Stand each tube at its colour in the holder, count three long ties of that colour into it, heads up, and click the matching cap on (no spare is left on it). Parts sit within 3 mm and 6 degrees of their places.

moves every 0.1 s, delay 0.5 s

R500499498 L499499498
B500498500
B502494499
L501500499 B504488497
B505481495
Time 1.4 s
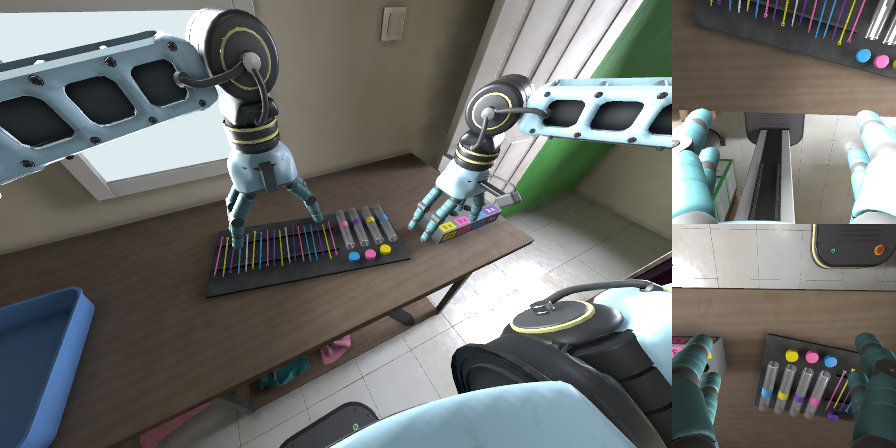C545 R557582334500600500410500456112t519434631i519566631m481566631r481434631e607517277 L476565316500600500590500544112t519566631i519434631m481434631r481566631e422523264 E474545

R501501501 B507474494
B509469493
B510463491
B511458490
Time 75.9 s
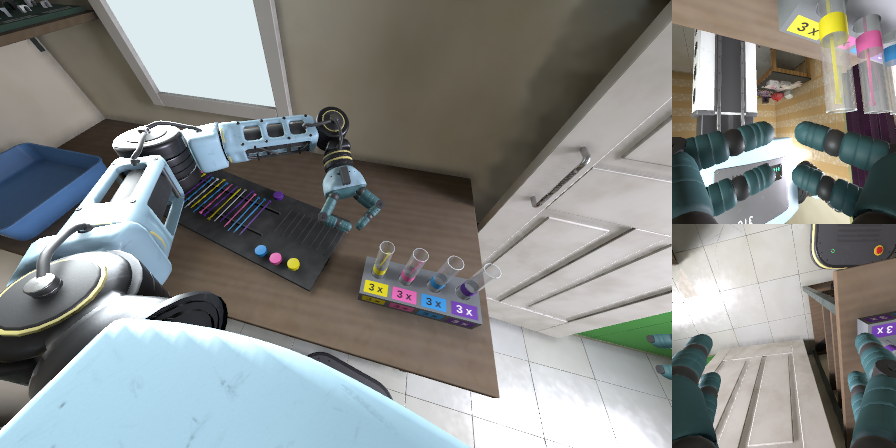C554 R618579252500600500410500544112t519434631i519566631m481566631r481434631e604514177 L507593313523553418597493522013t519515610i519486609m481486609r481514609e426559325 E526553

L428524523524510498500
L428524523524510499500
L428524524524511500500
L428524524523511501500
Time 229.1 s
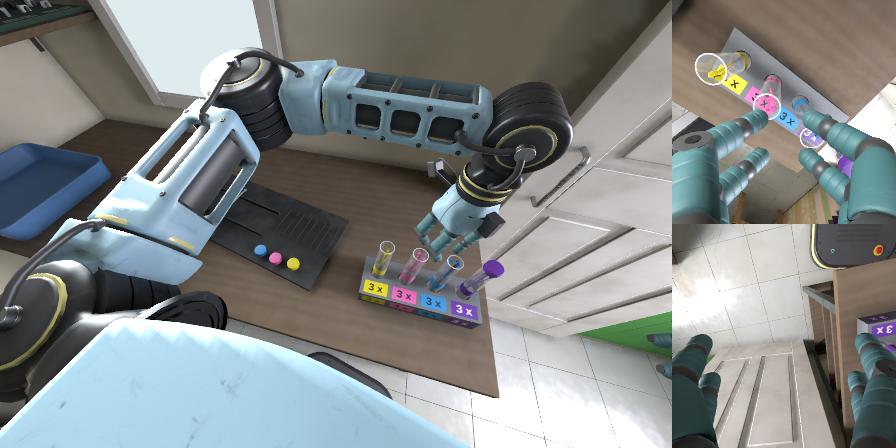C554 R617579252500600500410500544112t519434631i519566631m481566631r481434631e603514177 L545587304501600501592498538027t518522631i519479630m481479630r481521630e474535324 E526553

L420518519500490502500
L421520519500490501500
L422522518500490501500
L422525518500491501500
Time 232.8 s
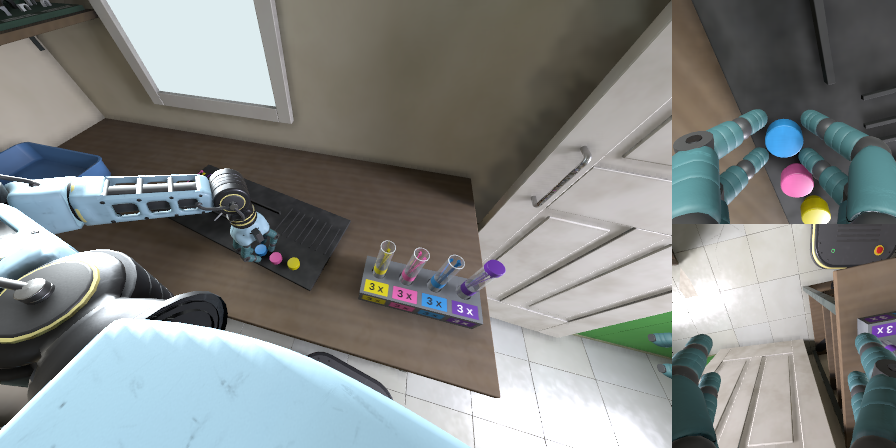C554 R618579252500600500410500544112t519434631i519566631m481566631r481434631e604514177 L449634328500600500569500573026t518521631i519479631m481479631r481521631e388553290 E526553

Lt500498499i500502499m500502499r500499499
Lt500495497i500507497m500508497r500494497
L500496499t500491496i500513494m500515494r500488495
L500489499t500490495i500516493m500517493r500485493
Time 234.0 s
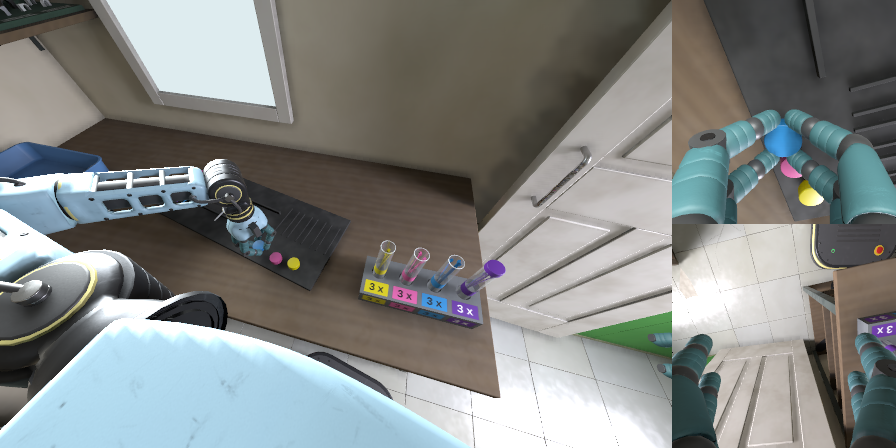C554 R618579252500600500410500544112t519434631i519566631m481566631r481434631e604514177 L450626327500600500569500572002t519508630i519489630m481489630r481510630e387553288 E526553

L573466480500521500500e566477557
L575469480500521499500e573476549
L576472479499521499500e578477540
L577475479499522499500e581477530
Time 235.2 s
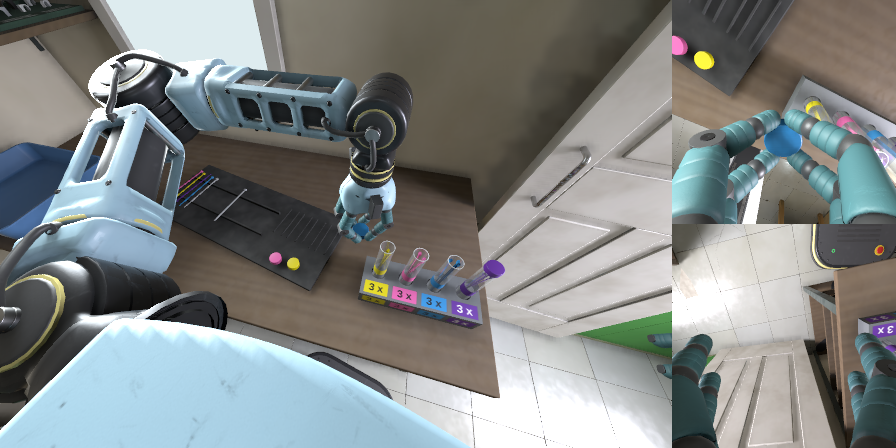C554 R618579252500600500410500544112t519434631i519566631m481566631r481434631e604514177 L516587311499600500599501516002t519508630i519489630m481489630r481511630e442536328 E526553

L535511489501510498500
L518510494501506498500
L506507498
hold
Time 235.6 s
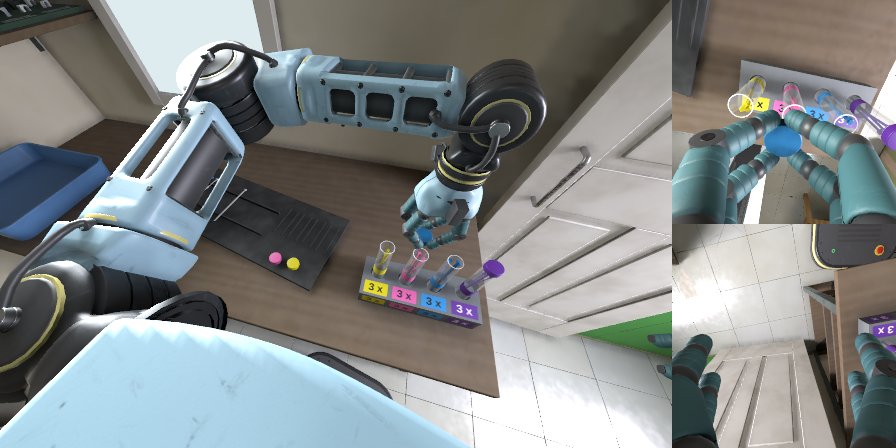C554 R618579252500600500410500544112t519434631i519566631m481566631r481434631e603514177 L543583305499600499599501490002t519508630i519489630m481489630r481511630e470534325 E526553

hold
hold
Lt499493498i501513494m501514494r501487495
hold
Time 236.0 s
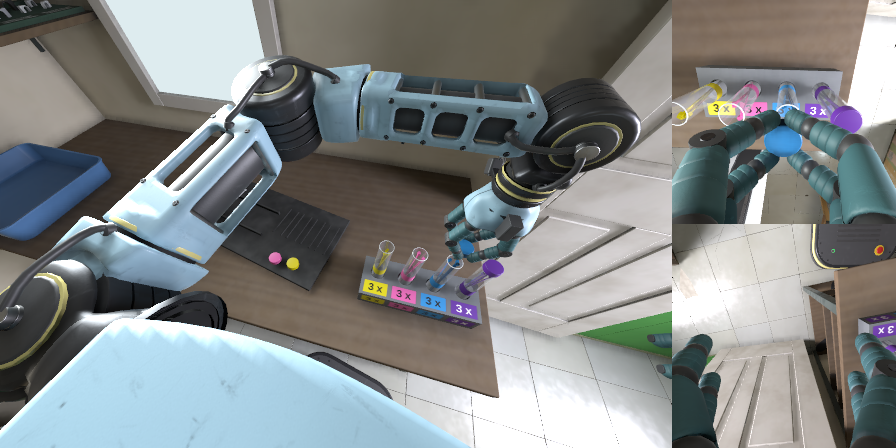C554 R617579252500600500410500544112t519434631i519566631m481566631r481434631e603514177 L557585301499600500597501476002t519508630i519489630m481489630r481511630e484536319 E526553

hold
L498499500
hold
L498499500
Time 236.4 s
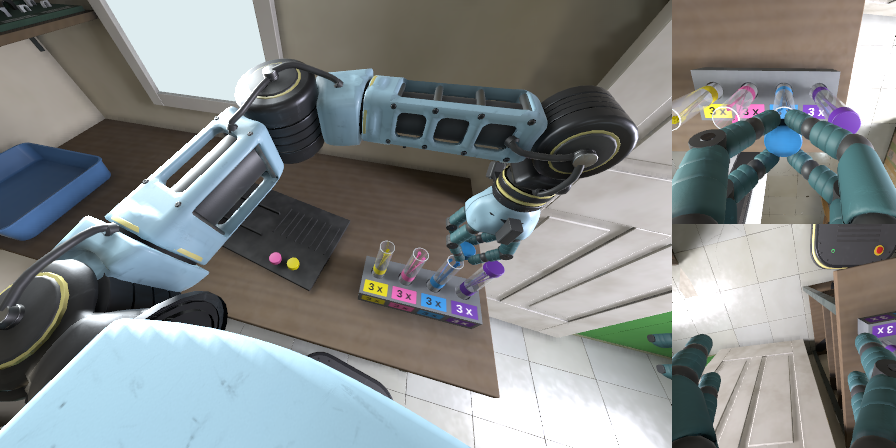C554 R617579252500600500410500544112t519434631i519566631m481566631r481434631e603514177 L559587301500600500597500475002t519508630i519489630m481489630r481511630e484536319 E526553

Lt499492496i501513494m501513494r501487494
hold
Li501513494m501514494r501487494
hold
L498500499i501513494m501514494r501487494
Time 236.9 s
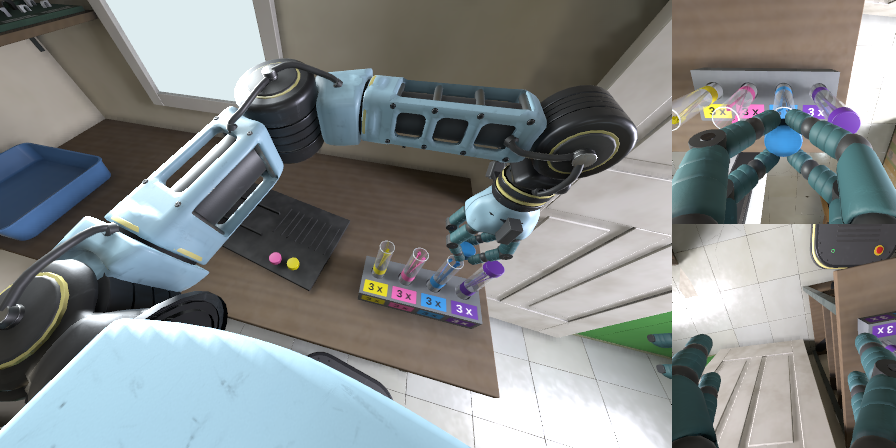C554 R617579252500600500410500544112t519434631i519566631m481566631r481434631e603514177 L559587301500600500597500475003t519508631i519489630m481489630r481511630e484536319 E526553

L498502499i501513494m501514494r501487494
L499506499i501513494m501514494r501487494
L499511498i501513494m501514494r501487494
L499515498i501513494m501514494r501487494
L499518498i501513494m501514494r501487494
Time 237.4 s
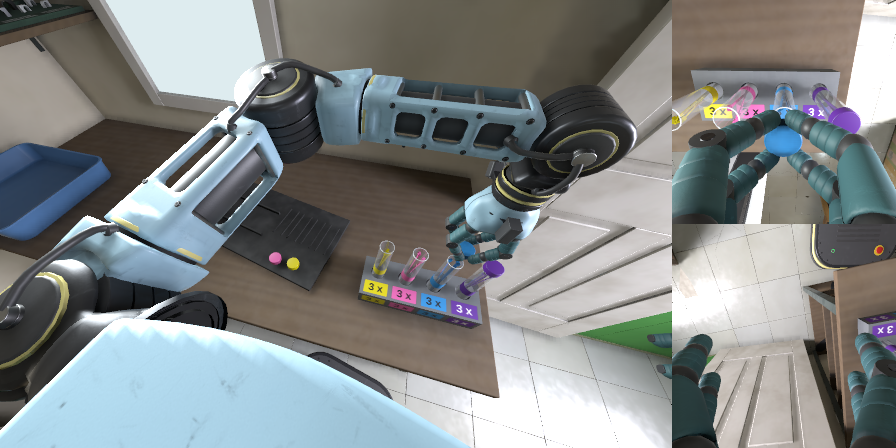C554 R617579252500600500410500544112t519434631i519566631m481566631r481434631e603514177 L559587301500600500597500475003t519508630i519489630m481489630r481510630e484536319 E526553

L499519499i501513494m501514494r501487494
L498519499i501513494m501514494r501487494
L498515499i501513494m501514494r501487494
L498511499i501513494m501514493r501488494
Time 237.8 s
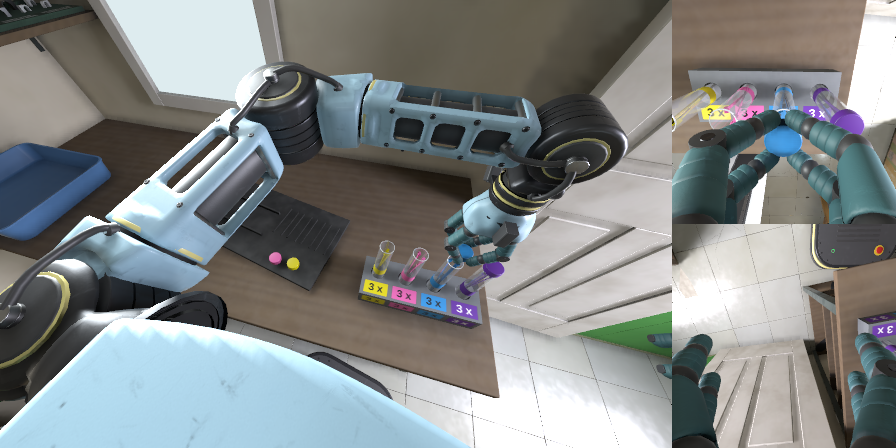C554 R617579252500600500410500544112t519434631i519566631m481566631r481434631e603514177 L559589301500600500597500475003t519508630i519489630m481489630r481510630e484537319 E526553

L499510500499500500500i501513494m501514493r501489495
Li501513495m501514494r501488495
L499505501
L499500500
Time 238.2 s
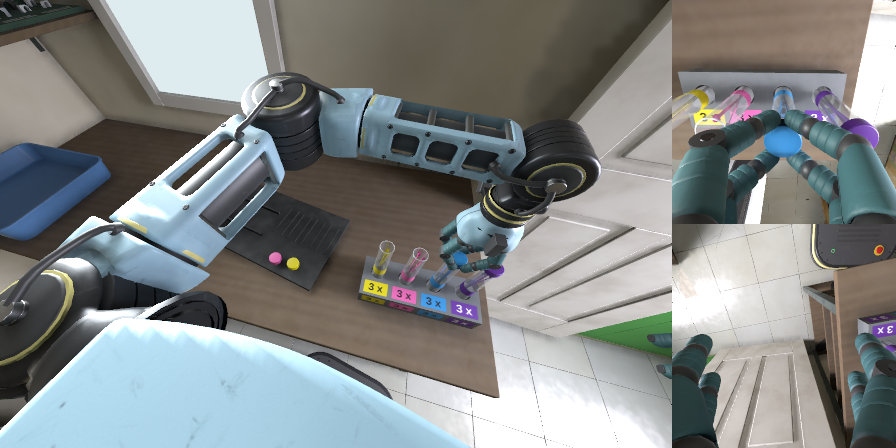C554 R617579252500600500410500544112t519434631i519566631m481566631r481434631e603514177 L559595300500600500597500475002t519508630i519489630m481489630r481510630e484540320 E526553

L498498500
hold
hold
hold
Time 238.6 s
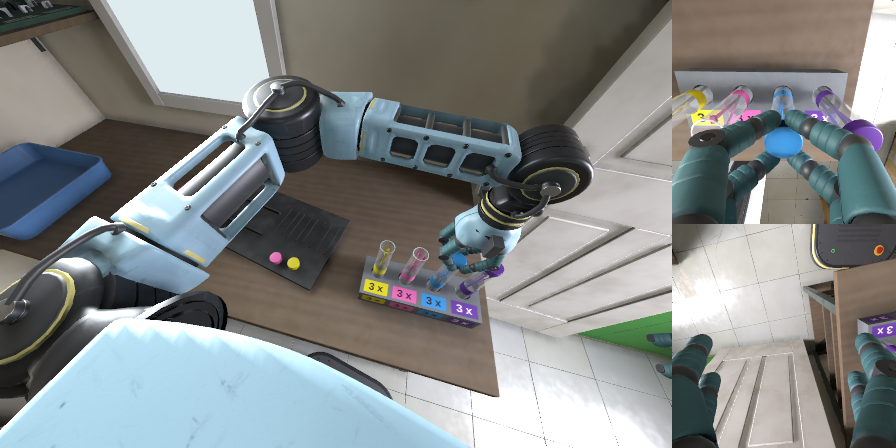C554 R618579252500600500410500544112t519434631i519566631m481566631r481434631e604514178 L559596301501600500597499475002t519508630i519490630m481489630r481510630e485541320 E526553

hold
Lt500494497i500509496m500509496r500491496
Lt500498499i500503499m500503499r500497499
Lt500501500i500499500m500499500r500501500
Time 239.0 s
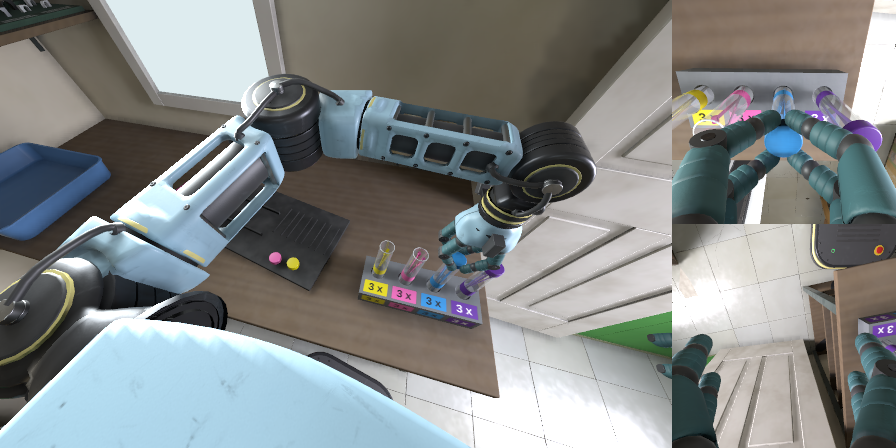C554 R617579252500600500410500544112t519434631i519566631m481566631r481434631e603514177 L559595300500600499597500475002t519508630i519490630m481489630r481511630e484540320 E526553

Lt500503500i500497500m500497500r500503500
Lt500507500i500495500m500495500r500505500
Lt499515500i500486500m500486500r500514500
Lt499516500i500484500m500484500r500515500
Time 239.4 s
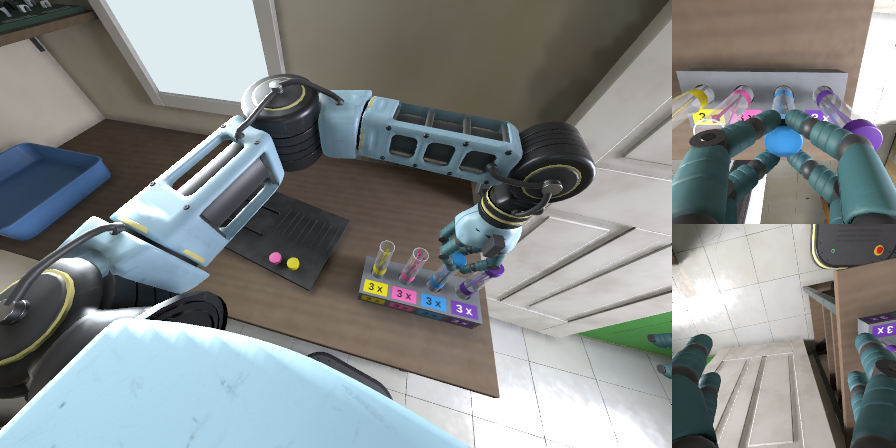C554 R617579252500600500410500544112t519434631i519566631m481566631r481434631e603514177 L559595300500600499597500475003t519509630i519490630m481489630r481511630e484540320 E526553

Lt499509500i500485500m500484500r500508500
Lt500502500i500495500m500496500
Li500501501m500502501r500499501
Li500504501m500505501
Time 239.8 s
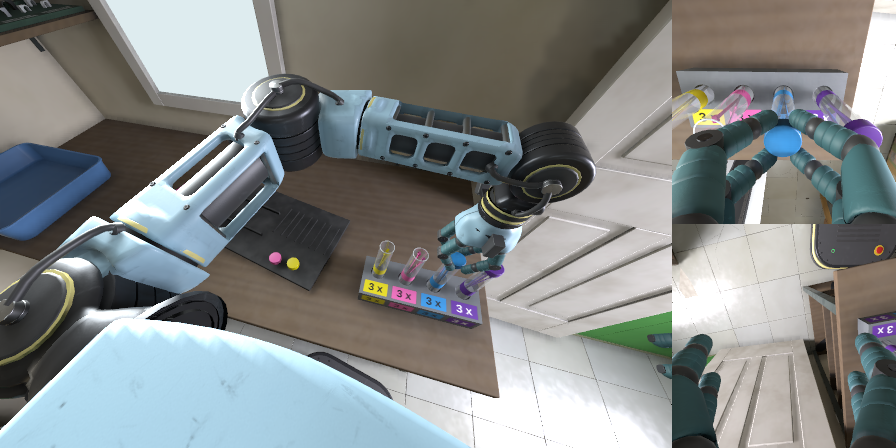C554 R617579252500600500410500544112t519434631i519566631m481566631r481434631e603514177 L559595300500600499597500475011t519513630i519486630m481486630r481514630e484540320 E526553

hold
Li500502500m500502500
hold
L499499499
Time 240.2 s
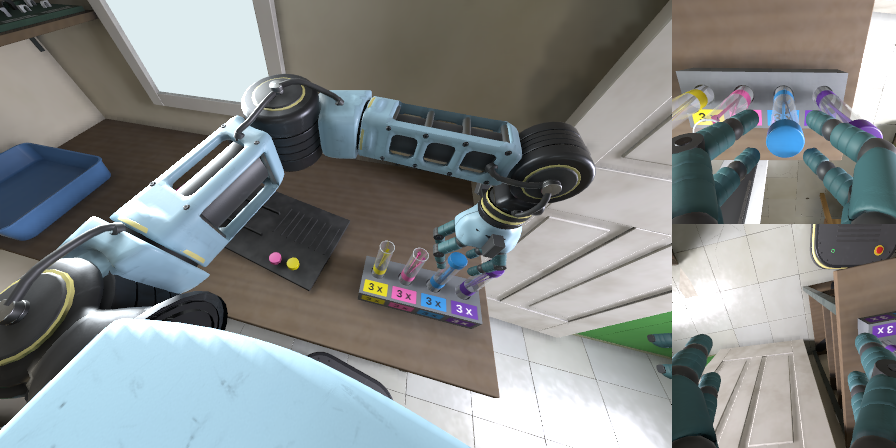C554 R617579252500600500410500544112t519434631i519566631m481566631r481434631e603514177 L559596300500600499597500475036t519525630i519472631m481471630r481525630e484540320 E526553

L499495499
L497489500500499500500
L487478502500495500500
L473472505500490500500
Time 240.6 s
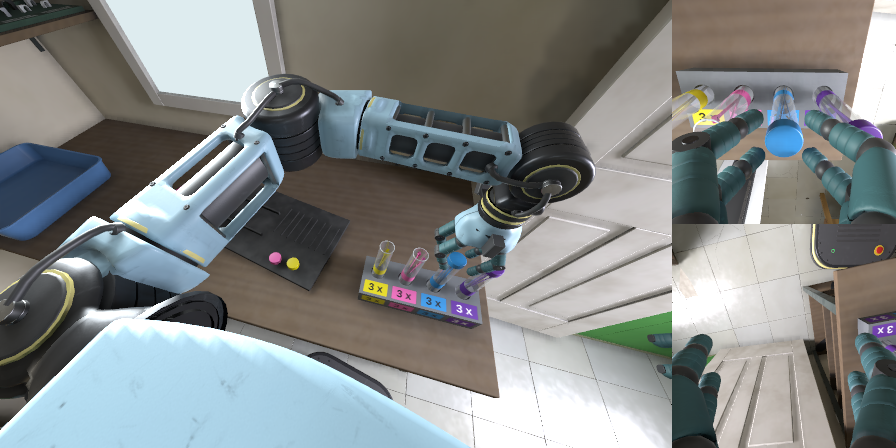C554 R617579252500600500410500544112t519434631i519566631m481566631r481434631e603514177 L559596300500600499597500475032t519524631i519476631m481476631r481524631e484540320 E526553

L451477510500482500500
L433488514500476500500i500501500r500499500
L422498517500471501500t500497500i500506499m500506499r500493499e427494520
L418505517500469501500i500503500m500503500r500497500
L418510516499469502500i500506498m500506498r500494498
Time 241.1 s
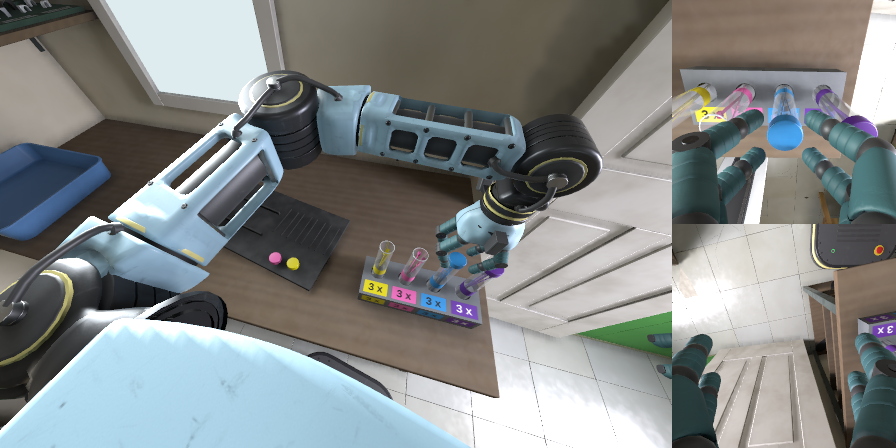C554 R617579252500600500410500544112t519434631i519566631m481566631r481434631e603514177 L558592300500600499597500476032t519524631i519476631m481476631r481524631e483539320 E526553

L419514516499469502500t500501500i500501500m500501500r500499500
L419517516499469502500t500500501i500499500m500499500r500501500
L420520516500469502500m500498501
L420523516500470502500
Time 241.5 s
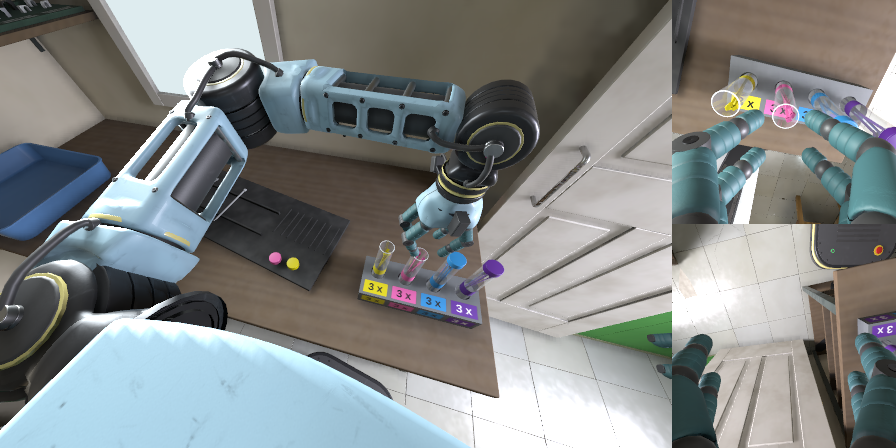C554 R617579252500600500410500544112t519434631i519566631m481566631r481434631e603514177 L538587305502600500600498501030t519524631i519477631m481476631r481523631e464536327 E526553

L422527516499470502500
L424532515499471502500
L426537514500472502500
L431544513500474502500
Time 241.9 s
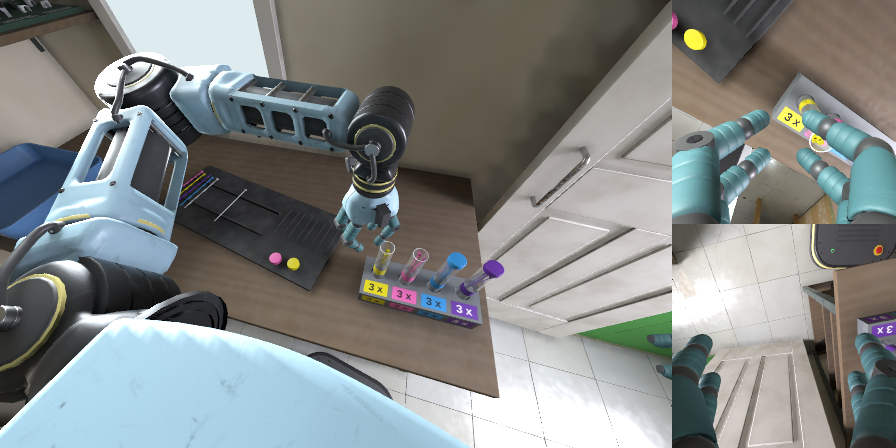C554 R618579252500600500410500544112t519434631i519566631m481566631r481434631e604514177 L511591311502600500593498537025t519522631i519480630m481480630r481519631e436538328 E526553

L439549511500477501500
L453551508500482501500
L467547505501488501500
L482535503
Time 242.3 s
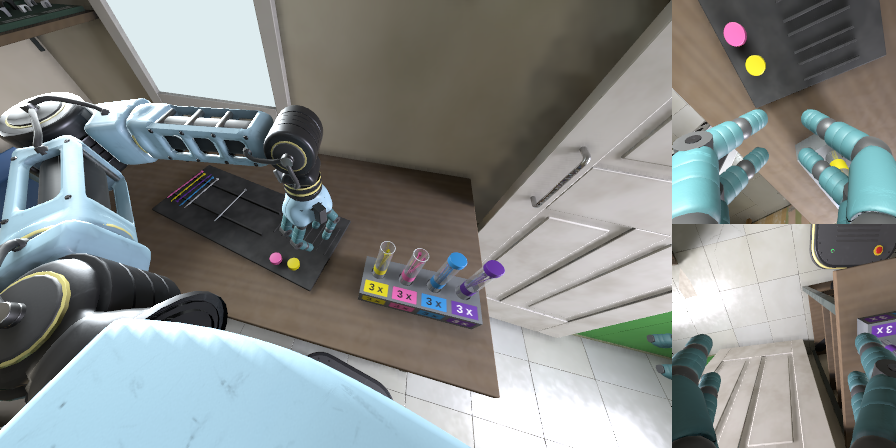C554 R618579252500600500410500544112t519434631i519566631m481566631r481434631e604514177 L485600316501600500574499567026t519521631i519479631m481479631r481521631e408546316 E526553

L491521501501497501500
L497509500
hold
hold
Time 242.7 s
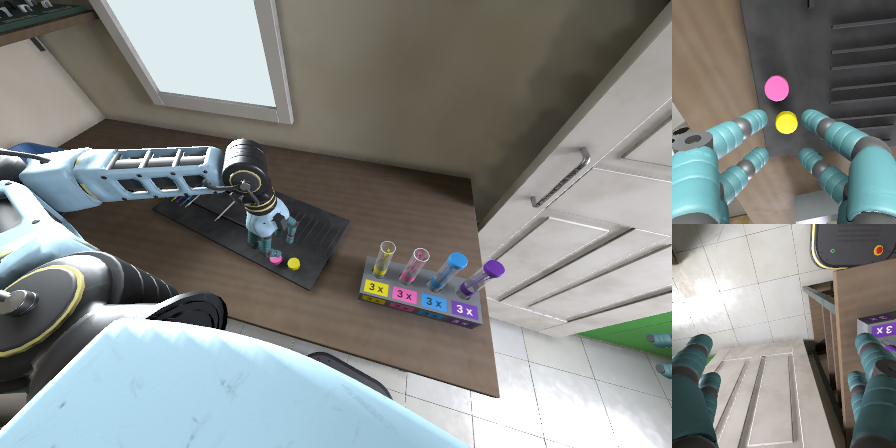C554 R618579252500600500410500544112t519434631i519566631m481566631r481434631e604514177 L465616321501600499552500585026t519521631i519479631m481479631r481521631e392552298 E526553

hold
hold
hold
L500500498
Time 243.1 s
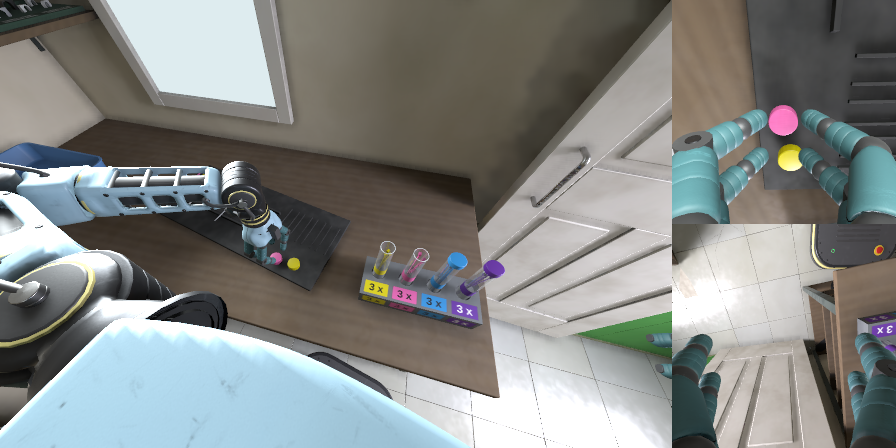C554 R618579252500600500410500544112t519434631i519566631m481566631r481434631e604514177 L460625322500600500547500588026t519521631i519479631m481479631r481521631e390553295 E526553

hold
hold
L500500499
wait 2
L500505499
L500511499
L499518500
L499522500500501500500
L499519499
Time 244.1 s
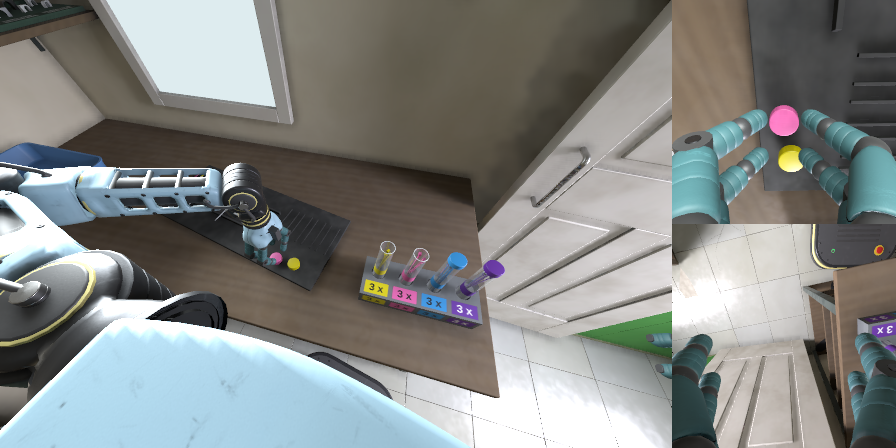C554 R618579252500600500410500544112t519434631i519566631m481566631r481434631e604514177 L460626322500600500547500588026t519521631i519479631m481479631r481521631e390553295 E526553

L500513499500500500500
L500506499
Lt500494499i500504500m500505500r500495500
hold
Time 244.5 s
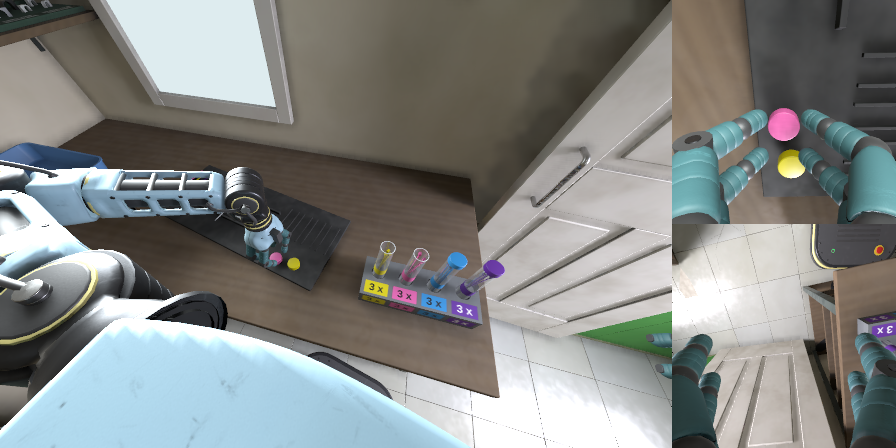C554 R618579252500600500410500544112t519434631i519566631m481566631r481434631e604514177 L460628322500600500547500588026t519521631i519479631m481479631r481521631e391554296 E526553

L499498499t500494500
Lt500496500i500504500m500505500r500495500
Lt500496500i500504500m500505500r500495500
Lt500495500i500504500m500505500
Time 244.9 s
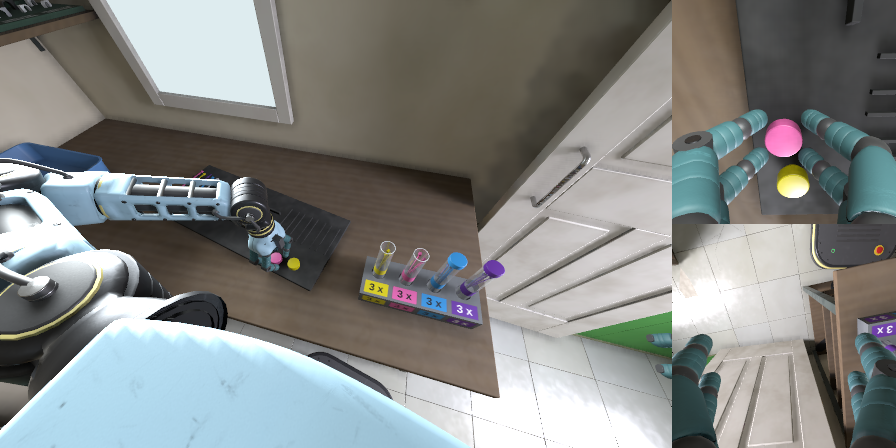C554 R618579252500600500410500544112t519434631i519566631m481566631r481434631e604514177 L460634322500600500548500588026t519521631i519479631m481479631r481521631e392554298 E526553

Lt500495500i500504500m500505500r500495500
Lt500501500i500504500m500500499r500495500
L500499499t500499499i500501499m500502499r500499499
L500496499t500495498i500506498m500508497r500494497
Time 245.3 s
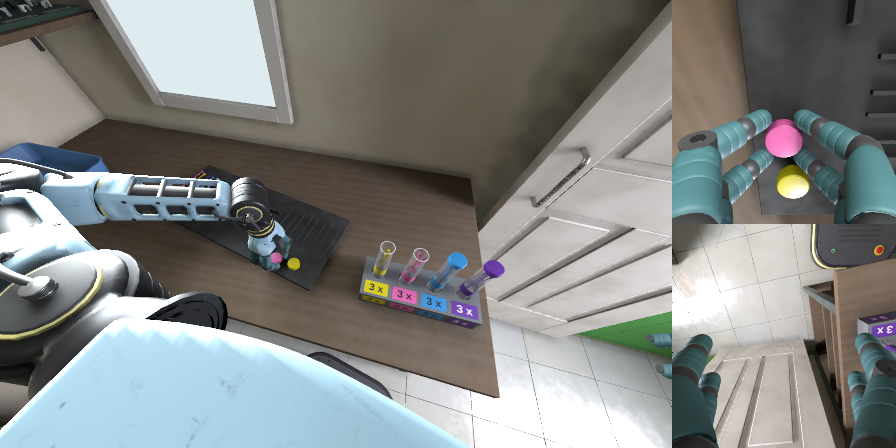C554 R618579252500600500410500544112t519434631i519566631m481566631r481434631e604514177 L460634322500600500547500588016t519515631i519483631m481483631r481516631e392554298 E526553

L501490499t500490496i500511495m500514494r500489494
L504475499500502500500t500489496i500514494m500516493r500485493
L511460497500505500500r500487494
L527451493500513500500
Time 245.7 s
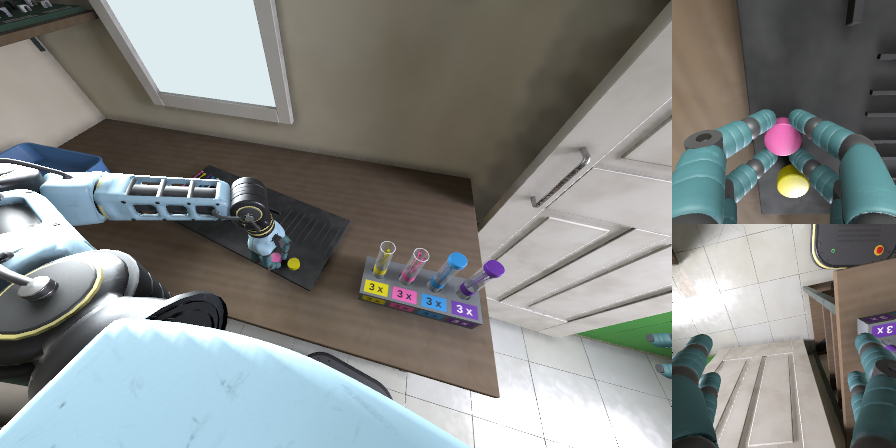C554 R618579252500600500410500544112t519434631i519566631m481566631r481434631e604514177 L460634322500600500547500588009t519511631i519486631m481487632r481512631e392554298 E526553

Re500501500 L545449489500521500500i500512495e526490537
L558451487500527500500r500489495
L564454486500530501500
L567457485500532500500
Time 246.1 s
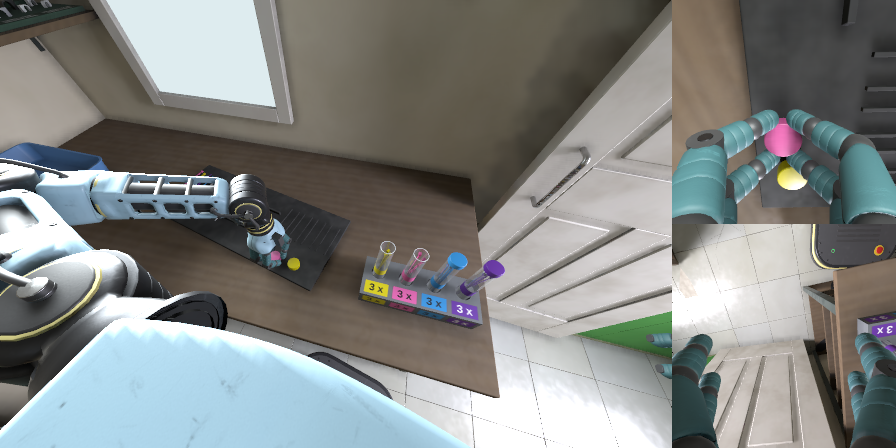C554 R618579252500600500410500544112t519434631i519566631m481566631r481434631e604514177 L460631322500600500548500588005t519509630i519488630m481489630r481510630e391554297 E526553

L569460484499533500500
L571462483499533499500
L572463482499533499500e578475528
L573465482500533499500
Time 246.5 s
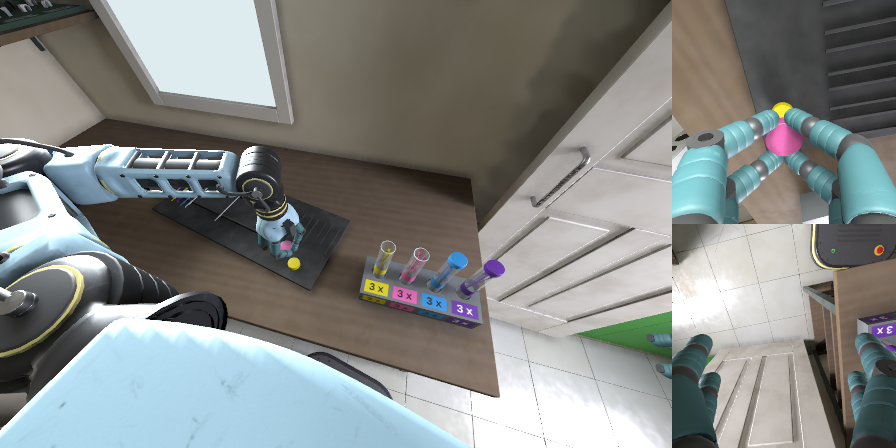C554 R618579252500600500410500544112t519434631i519566631m481566631r481434631e604514178 L471616319500600500561499579003t520508630i519488630m481492629r481508629e398551307 E526553

L573467482500534499500
L574471482500535499500
L573476483499534499500
L566487484500531498500
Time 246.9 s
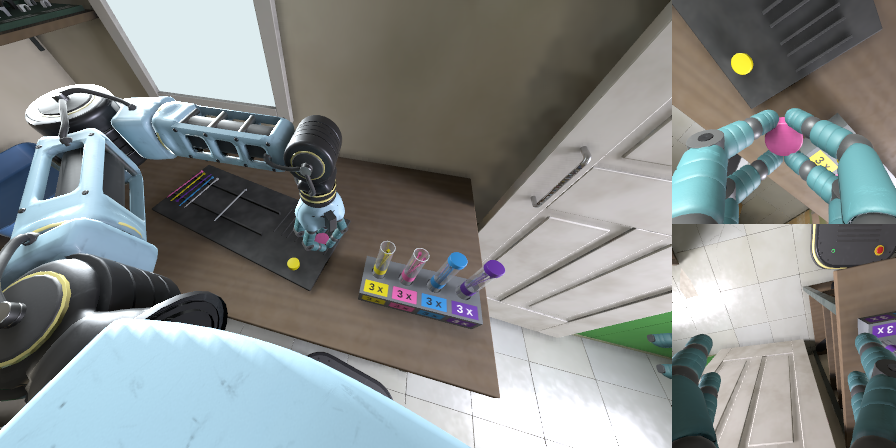C554 R618579252500600500410500544112t519434631i519566631m481566631r481434631e604514177 L496600314499600500588501547004t520508630i519488630m481492629r481508629e421543323 E526553

L555497486500526498500
L535504491500517498500
L518507495500509498500
hold
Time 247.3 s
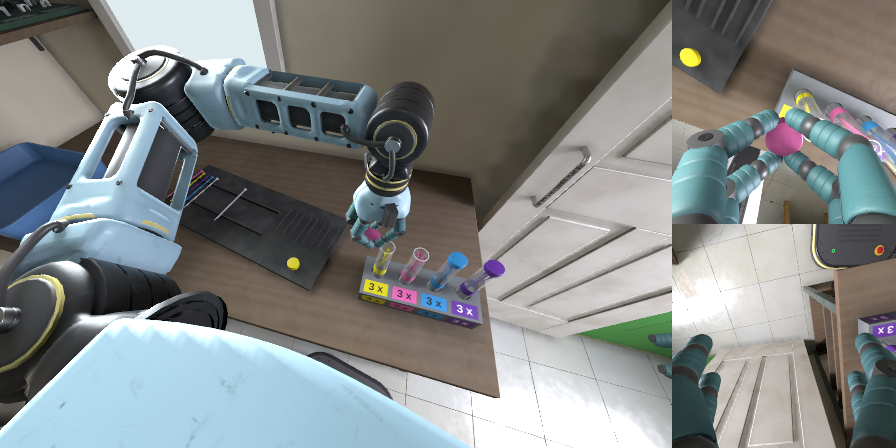C554 R618579252500600500410500544112t519434631i519566631m481566631r481434631e603514177 L521588309499600500600501509004t520508630i519488630m481492629r481508629e448535329 E526553

hold
hold
hold
L499502500
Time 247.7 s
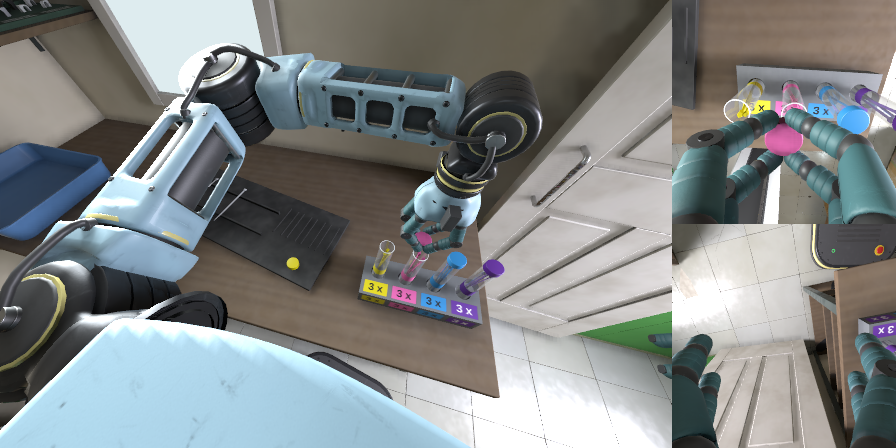C554 R617579252500600500410500544112t519434631i519566631m481566631r481434631e603514177 L541585304499600500597501477004t520508630i519488630m481492629r481508629e468535326 E526553

L499504500
L498509500
L498513500
L498516500
